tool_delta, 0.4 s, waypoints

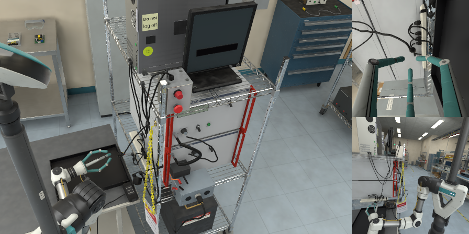R -295 1491 1290, 81 -4 58, -33 79 52, 38, tips 0 -25 199, 22 13 199, -22 13 199. Base. Camera 1608, 4 67 74, 100 -6 0

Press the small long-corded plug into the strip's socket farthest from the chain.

R523495540497485497501t500500500i500501500m500501500 B500500500
